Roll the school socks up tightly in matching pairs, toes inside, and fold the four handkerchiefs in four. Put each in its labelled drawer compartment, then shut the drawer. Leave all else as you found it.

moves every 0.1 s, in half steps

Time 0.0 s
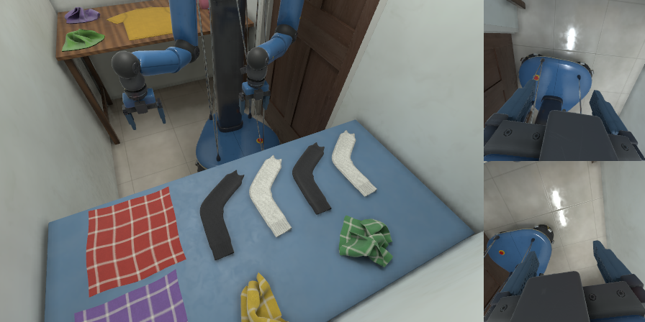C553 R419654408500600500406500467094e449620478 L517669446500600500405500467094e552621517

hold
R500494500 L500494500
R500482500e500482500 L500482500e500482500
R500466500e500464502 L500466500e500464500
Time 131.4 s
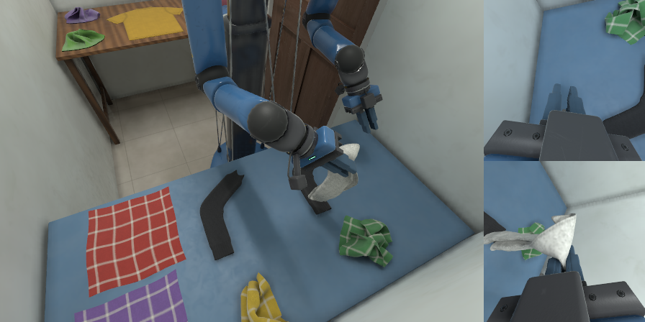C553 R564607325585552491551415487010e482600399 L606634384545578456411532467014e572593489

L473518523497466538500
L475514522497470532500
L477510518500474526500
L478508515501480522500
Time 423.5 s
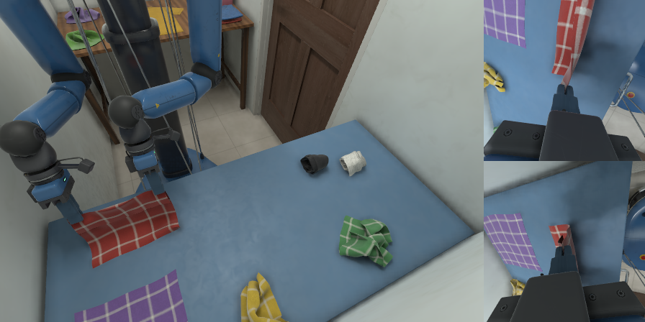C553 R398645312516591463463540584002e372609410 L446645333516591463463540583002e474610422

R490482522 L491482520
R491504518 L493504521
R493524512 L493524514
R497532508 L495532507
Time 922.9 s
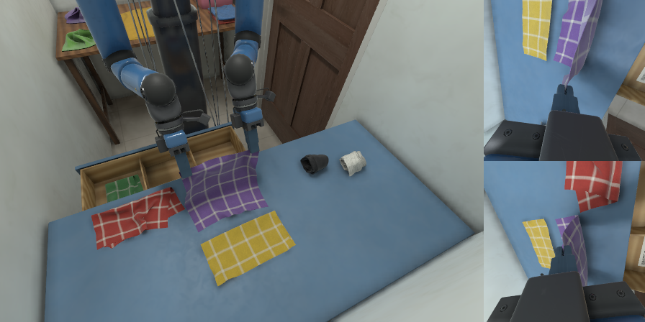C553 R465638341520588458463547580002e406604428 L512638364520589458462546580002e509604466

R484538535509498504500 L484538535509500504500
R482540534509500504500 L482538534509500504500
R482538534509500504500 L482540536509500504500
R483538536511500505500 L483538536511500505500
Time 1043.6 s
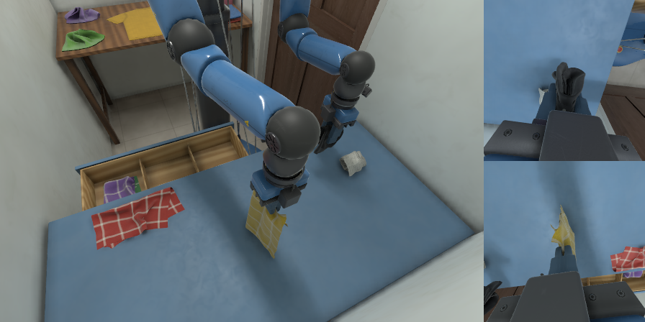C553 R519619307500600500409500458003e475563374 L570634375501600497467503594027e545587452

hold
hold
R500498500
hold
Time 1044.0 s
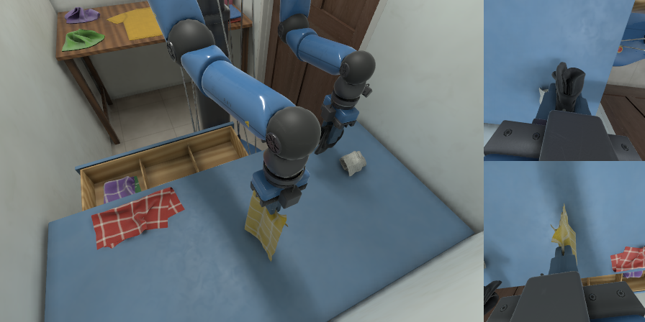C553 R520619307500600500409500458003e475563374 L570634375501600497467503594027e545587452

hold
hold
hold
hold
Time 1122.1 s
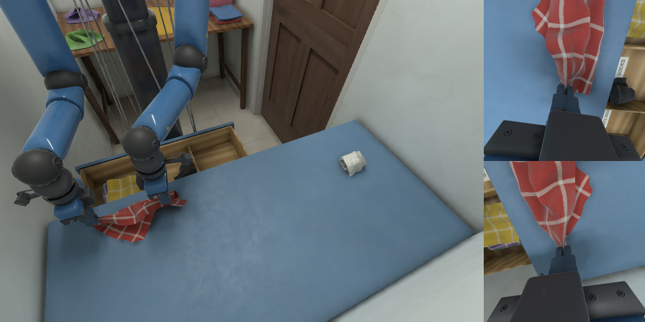C553 R401657315503600493536492407002e378603396 L448658332502600492474508596003e465595414

hold
hold
hold
R502502496 L502500496
R506502492502498501500 L506502492502498501500
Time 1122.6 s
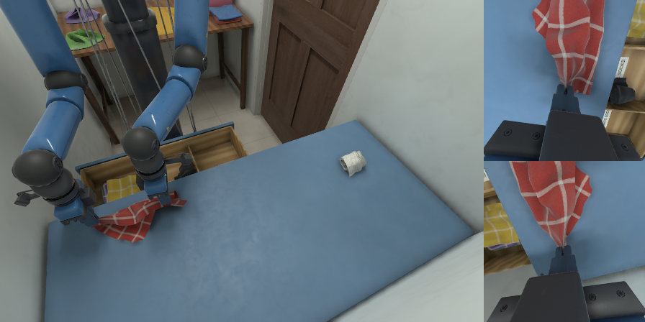C553 R401658315503600493536492407002e378603395 L448658332502600492474508596003e465595414

R510504487504498502500 L510504487504498500500
R514508484505500502500 L514506484506500501500
R516512483506500501500 L515510482505500502500
R517512481506500501500 L515512482505500502500
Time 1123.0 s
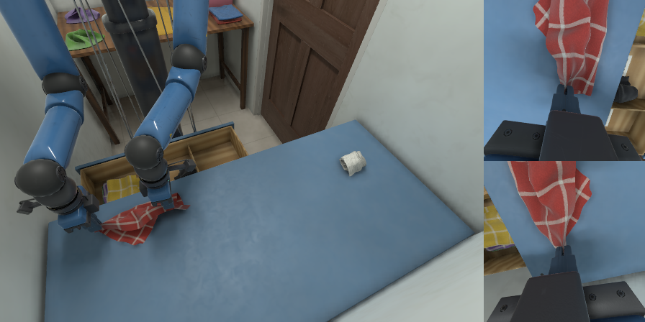C553 R404660311502600497537496407002e381602390 L451660328501600496474504596003e465592408

R515512481505500502500 L515512482505500502500
R515514482504500502500 L515512482504500502500
R515518482 L514516484
R515518482 L512518483
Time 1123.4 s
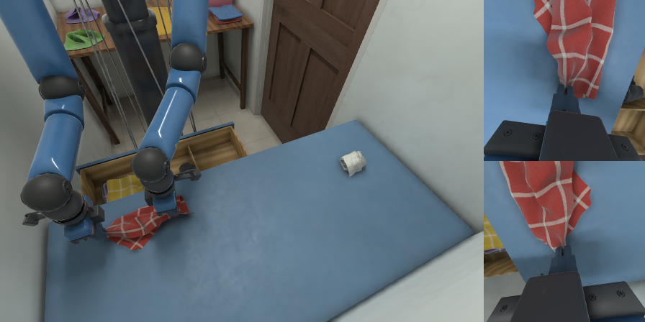C553 R407662307500600500537500407002e383600383 L453662324500600500474500596003e466588402

R514520484 L511520485500500500500
R513522486 L510522487
R511520490 L508522488
R509518491 L506520492
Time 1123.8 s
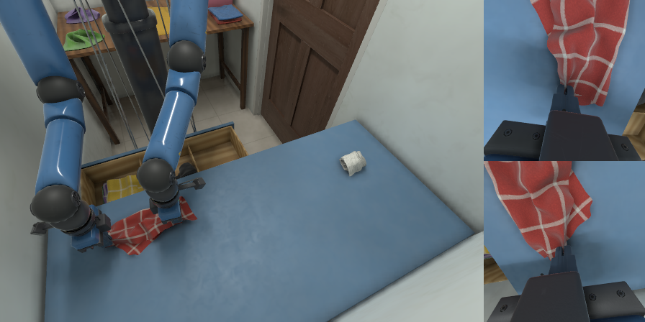C553 R411668303500600500537500407002e385598379 L456668321500600500474500597003e466584396

R504516495 L505514494
R503512497 L503510497
R503506499 L503506499
hold
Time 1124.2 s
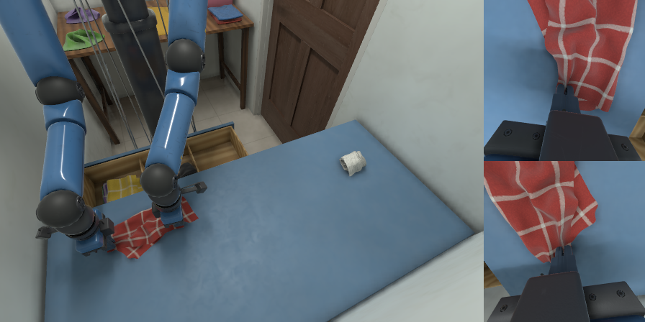C553 R412671303501600500537500407002e386598377 L457671320500600500474500596003e466582394

hold
hold
R500502500 L499502502
R500506500 L499506502
R500508500 L500510500
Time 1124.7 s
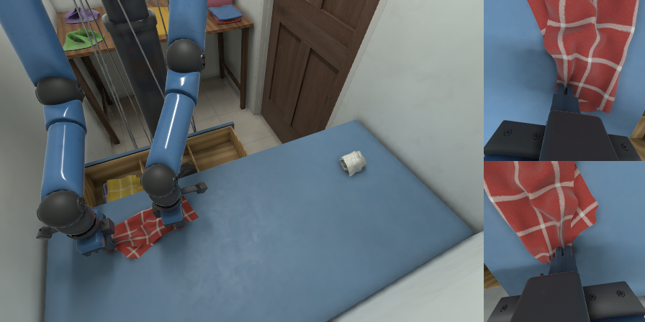C553 R412671303501600500537499407002e386598377 L457671320500600500474500596003e466582394

R500508500 L501510498
R500508500 L500508500
L500508500
hold
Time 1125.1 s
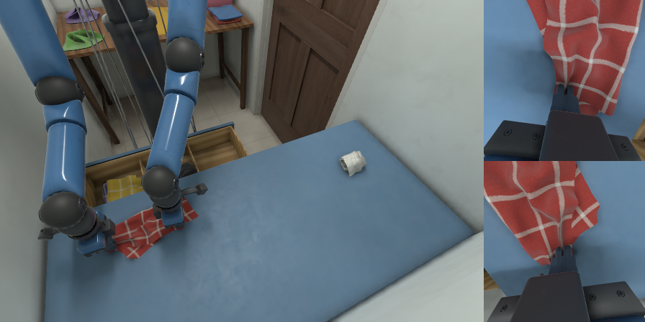C553 R412672303501600499537499407002e386597377 L457672320500600500474501596003e466581392

L499506502
R500506500
hold
R500506500502500501511 L499506502500500500510
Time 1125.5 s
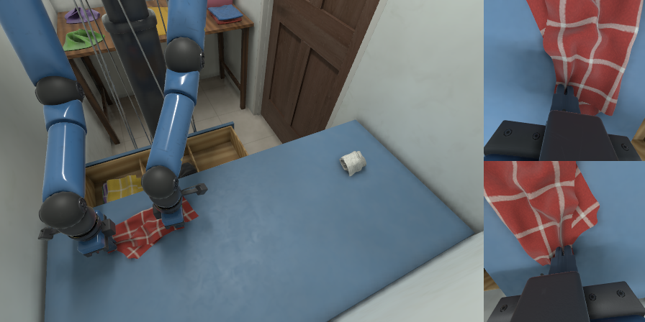C553 R412672303501600499537499407002e386597377 L457672320500600500474500596003e466581392

R500504500
R500504500500500500500
hold
hold
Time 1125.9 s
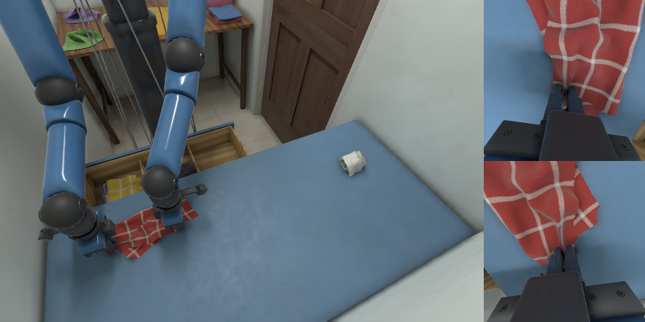C553 R412672302501600500537500407008e386597376 L457672320500600499474501597013e466581392

hold
R498502499500500500506 L502506501502500501506
R501504494 L502506495
R504504491500500500506 L503506493501500498506
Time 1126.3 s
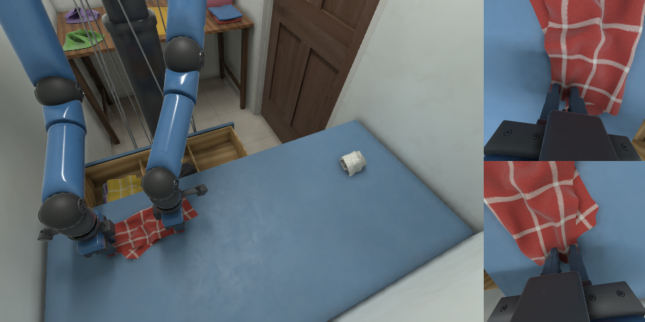C553 R412672302501600500537499407019e386597376 L457673319500600500474500597019e466579390

R504506491 L503506493
R503506493500500500506 L502506495500500500506
R503506493 L503506493
R502506495 L503506493
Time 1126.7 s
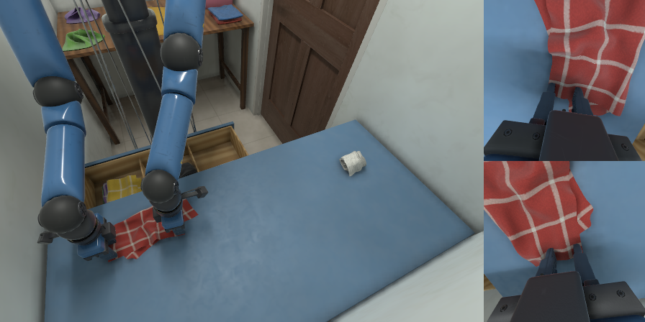C553 R412673300501600500537500407031e387596374 L457673318500600500474500596031e466576387

R503506493 L503506493
L502506495
L502506496500500500497
L501506498500500500490
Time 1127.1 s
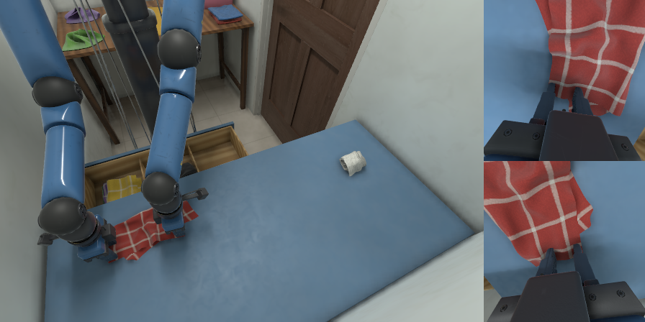C553 R413673300501600500537500407031e387596373 L457673317500600500474500596031e466572384

L500506500498500499490
L500506500498500499490
hold
L501508498500500500509
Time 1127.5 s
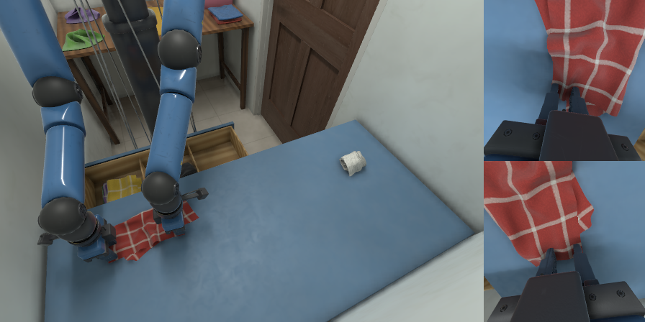C553 R413673300501600500537500407031e387596373 L457672317500600500474500596022e466573384

hold
L502506501
hold
R501504498
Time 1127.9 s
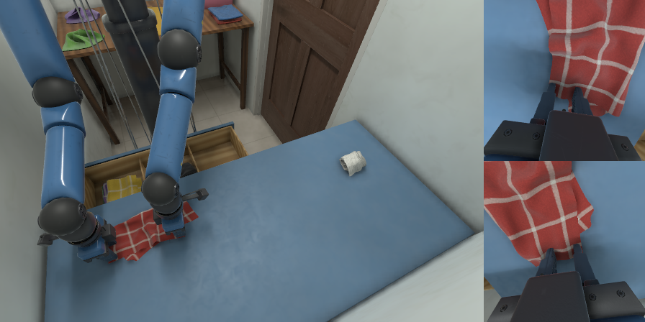C553 R413673299501600500537500407031e387596373 L458672316500600500474500596031e466573384

hold
hold
R499500497 L500502504
R499494497499500502500 L500496504
R500488500 L500490500
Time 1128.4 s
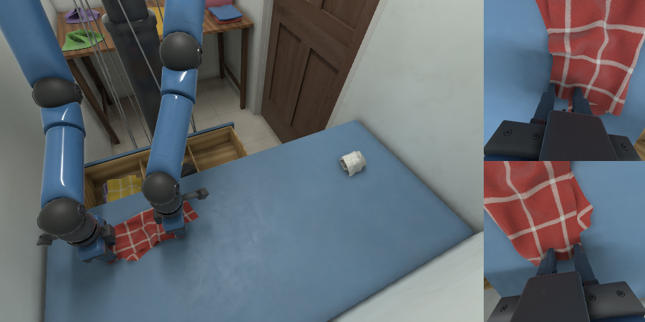C553 R413672299500600500537500407031e387596373 L458672317500600500474500596031e466575386

R500484500500502500503 L500486500500500500503
R496484498 L501484503
R494486495500500500504 L505486504500500500504
R492488494 L507488503
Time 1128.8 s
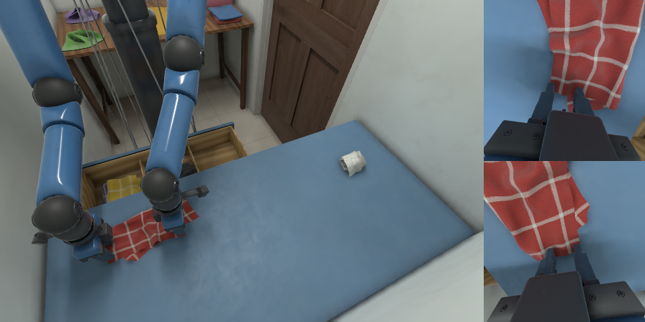C553 R412669299500600500536500407035e387596373 L458669317500600500474500596035e466579390

R491490491 L507490503
R493492492 L505494502
R495496496 L504496500
R498498499 L502498501
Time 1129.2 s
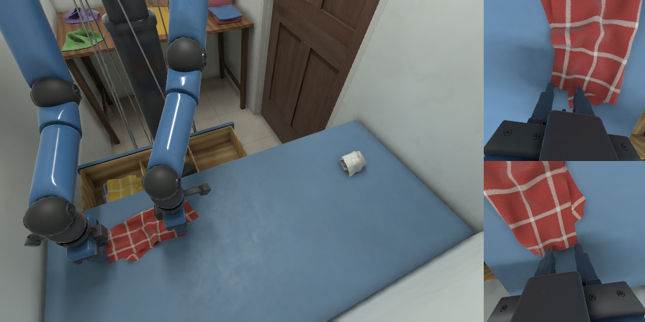C553 R410667297500600500536500407035e386596372 L460668317500600500474500596035e467580391

hold
hold
hold
R500502504498500499503 L500500500500500500503
R503502508498498499507 L498502499498498499507
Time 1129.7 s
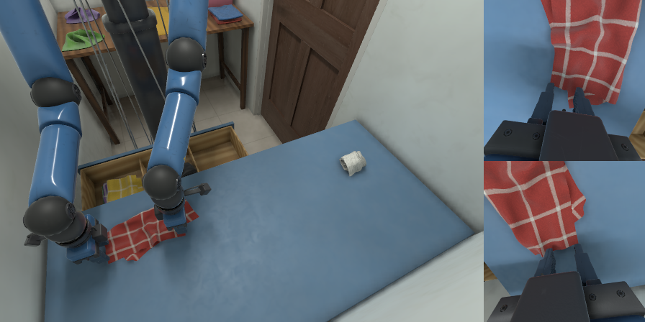C553 R410667298500600500536500407035e386596373 L460667317500600500474500596035e467580391

R505504509 L497504501498496499500
R502508510500498500500 L497506501500496500500
R501510507 L498508499500496500500
R502512501 L500510500
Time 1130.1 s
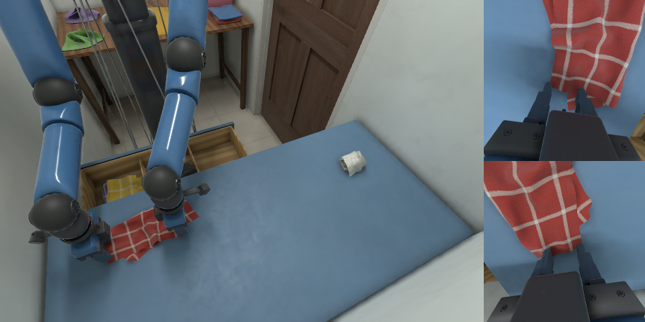C553 R411669299500600499537499407042e386596374 L459669317500600500471500596042e467580391

R501510498 L500510500
R500508500 L500508500
hold
hold
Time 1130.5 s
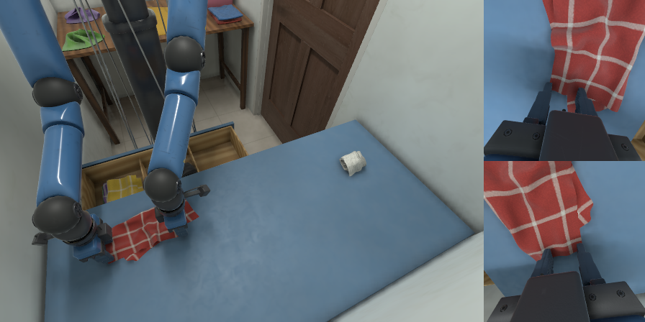C553 R411671299500600499537499407042e386596374 L459671317500600500470500595042e467579390

hold
hold
L500500500
R500504500 L500506500
R500508500 L500510500
